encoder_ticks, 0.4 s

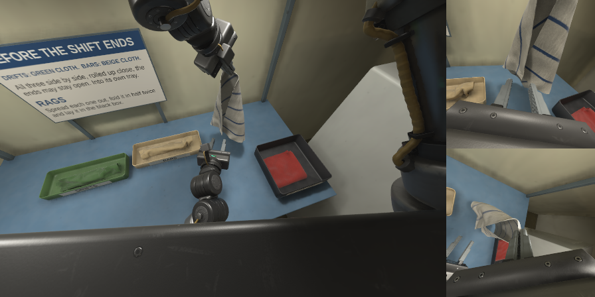R joints 134 -16 -120 85 -84 19 132, 566 -47 419, 46 -43 -77, 54 -55 63, 2. L joints -1 -6 -57 123 60 -36 -36, 466 -3 179, 94 -20 -27, -21 -98 0, 35. Torso joints 839. Base. Head -3 57. Camera 120 -3 671, 54 -3 -84, -5 -100 0
3572,1866,681,3011,1092,2266,3545,2,2031,1974,1401,3448,2730,1641,1635,35,839,0,0,2048,2015,2701

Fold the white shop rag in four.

3573,1867,682,3013,1092,2265,3547,0,2079,1991,1349,3429,2805,1641,1647,35,838,0,0,2048,2014,2701
